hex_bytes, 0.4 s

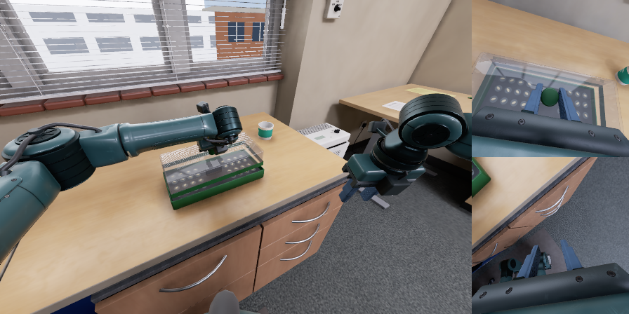R 274 311 278, 1 98 21, 100 -2 5, 41. L -83 320 502, -30 71 64, 89 -3 45, 31. Base. Head -3 36. Camera 1204, 0 59 81, 100 0 0

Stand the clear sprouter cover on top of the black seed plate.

800800800800800800A1A7C8821861800800800FFF800800800800800
